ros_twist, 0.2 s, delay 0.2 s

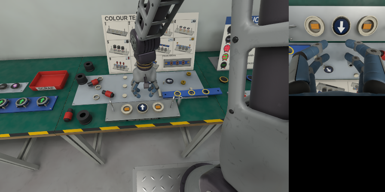R 693 159 88, 0 1 -100, -4 100 1, 38, tips 18 -27 146, 18 27 146, -18 26 147, -18 -26 146. Base. Head -4 51. Camera 298 185 546, 63 -4 -78, -7 -100 0

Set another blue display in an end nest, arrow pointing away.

twist: {linear: {x: 0.246, y: -0.058, z: -0.005}, angular: {x: 0.00, y: -0.01, z: 0.84}}
gripper: {position: 0.038}
thumb: {thumb_x: 0.000, thumb_y: 0.000, thumb_z: 0.000}
index: {index_x: 0.000, index_y: 0.000, index_z: 0.000}
middle: {middle_x: 0.000, middle_y: 0.000, middle_z: 0.000}
ring: {ring_x: 0.000, ring_y: 0.000, ring_z: 0.000}
cmd_vel: {linear: {x: 0.000, y: 0.000}, angular: {z: 0.00}}
head: {pan: 0.00, tilt: 0.00}
